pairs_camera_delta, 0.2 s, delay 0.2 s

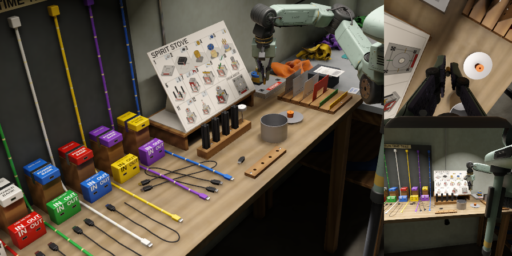R 276 -200 1707, 12 77 62, 97 6 -25, 8. Base. Camera 1703, -8 -87 -49

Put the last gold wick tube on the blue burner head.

position x=+16 y=-59 z=+98 rotation rx=+0.6 ry=+1.2 rz=+0.7 grip=-2 | base forward=+0 left=+0 turn_left=+0.0
